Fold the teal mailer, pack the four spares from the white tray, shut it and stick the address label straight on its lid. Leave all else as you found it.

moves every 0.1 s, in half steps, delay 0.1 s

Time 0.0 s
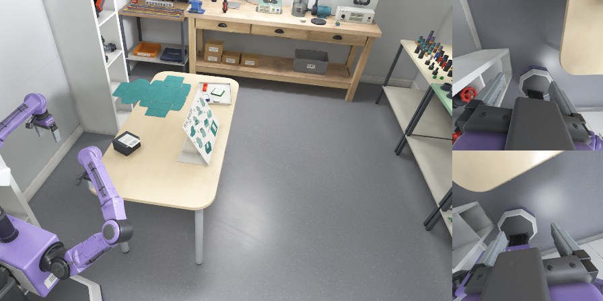C541 R368782490500600500594500465094e408759423 L285768563500600500593500465094e247743495

hold
R500498500 L500498500
R500492500e500492500 L500492500e500492500
R500482500e500482500 L500482500e500482500
R500470500e500470500 L500470500e500468500
R499460498e500460500 L500460500e500458500
R500450500e500450500 L500450500e500450500
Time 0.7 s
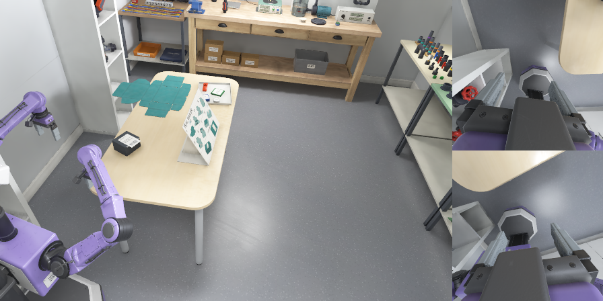C541 R368779490500600500594500465094e408757423 L285765563500600500594500465094e247741495

R500440500e497442500 L500440500e501446502
R500432500e494436499 L500432500e504446505
R499432498e494436499 L500432500e504446505
R499438498e497440500 L500438500e501444502
R500440500e498442501 L500440500e501444502
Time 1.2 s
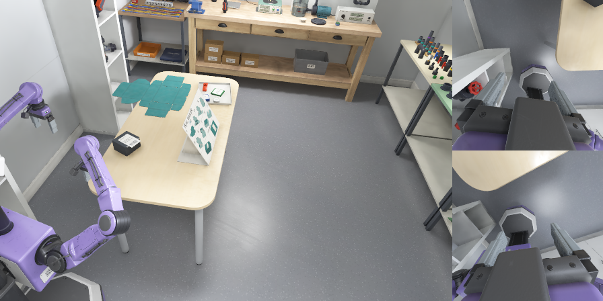C541 R368765490500600500594500465094e407743423 L285751563500600500594500465094e248729495

R500442500e500442500 L500442500e500444500
R500444500e500444500 L500444500e500444500
R500444500e500444500 L500444500e500444500
R500444500e500444500 L499442498e502444499
R500444500e500444500 L499444498e500444500
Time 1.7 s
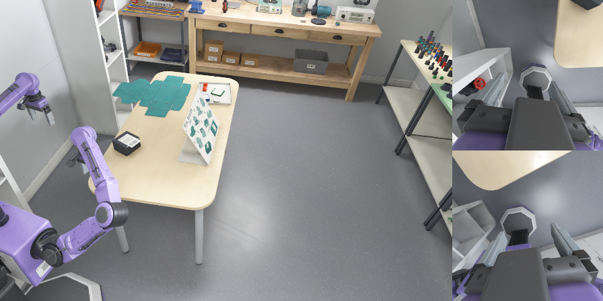C541 R368754490500600500594500465094e407731423 L285740563500600500594500465094e248717495

R500446500e500446500 L500446500e499444498
R500444500e500444500 L500444500e500444500
R500446500e500446500 L500444500e500444500
R500446500e500446500 L500446500e500444500
R500444500e500446500 L500446500e500446500
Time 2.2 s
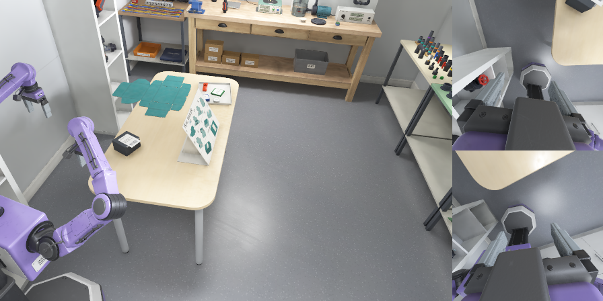C541 R368744490500600500594500465094e407722423 L285729563500600500594500465094e248708495

R500446500e500446500 L500446500e500446500
R500444500e500446500 L498444501e500446500
R500444500e500444500 L500444500e500446500
R500446500e500446500 L500446500e499444498
R500448500e502446499 L500448500e499444498
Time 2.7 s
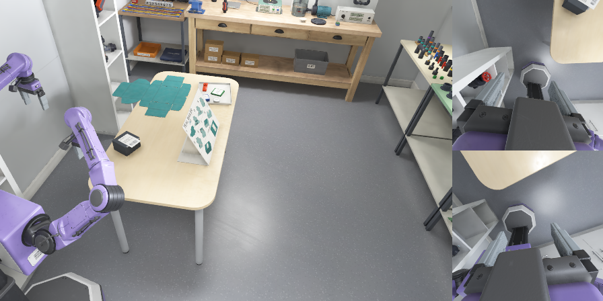C541 R368731490500600500594500465094e407709423 L285717563500600500594500465094e248695495

R500446500e500446500 L500446500e500444500
R500444500e500444500 L500444500e500444500
R500444500e500444500 L500444500e500444500
R499444498e500444500 L500444500e500444500
R499444498e500446500 L500444500e500444500
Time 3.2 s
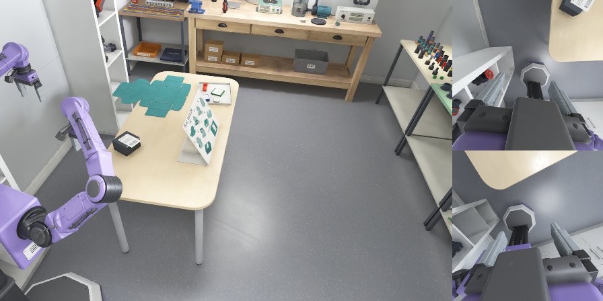C541 R368721490500600500594500465094e407700423 L285707563500600500594500465094e248686495

R500444500e500446500 L499444498e499444498
R500450500e503448500 L499450498e498444497
R500458500e506452501 L500458500e494442495
R500468500e506462501 L500468500e495452496
R500478500e504476502 L500478500e496468498
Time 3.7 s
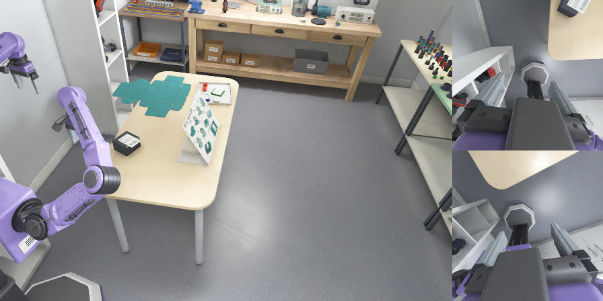C541 R368711490500600500594500465094e408687423 L285696563500600500594500465094e247672495

hold
hold
R500498500
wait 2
B500500499
B502500495
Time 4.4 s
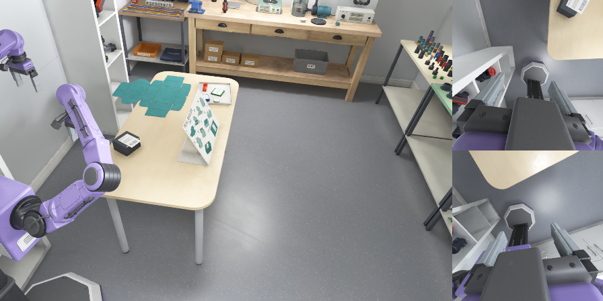C541 R368709490500600500593500465094e408686423 L285695563500600500593500465094e247670495

B504500489
B507500482
B509500476
R503500500 L504500502 B511500469
B513500463
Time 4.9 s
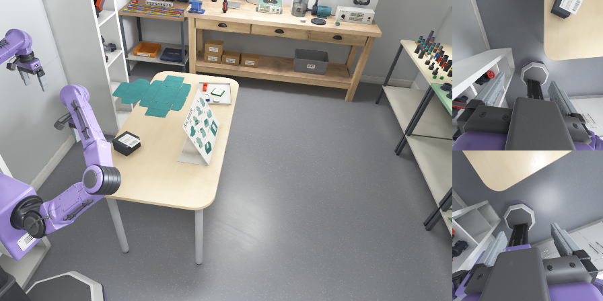C541 R374709488500600500591500458094e409686419 L296695567500600500591500458094e254670501

B516499456
R502500499 B518499450
L503500500 B520499445
L504500499 B522499441
B524499436
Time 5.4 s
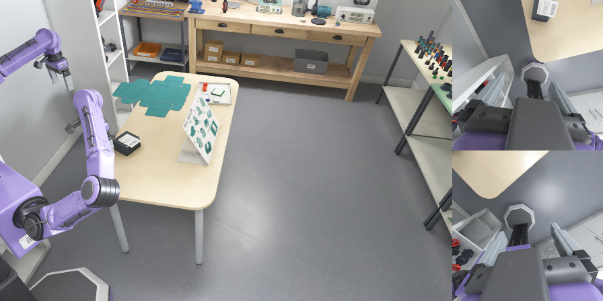C541 R387709481500600500583500445094e411686408 L323695571500600500583500445094e268671511

B526498431
R502500499 B528498426
B529498423
R503500498 B530498421
B531498417
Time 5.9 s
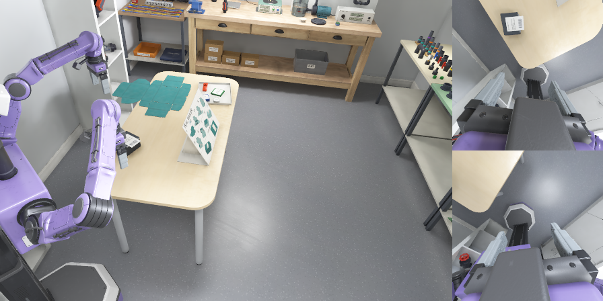C541 R406709466500600500566500425094e411686390 L367695570500600500566500425094e298671525

B531497414
B532497411
B533497411
B534497412
L502500499 B533497411
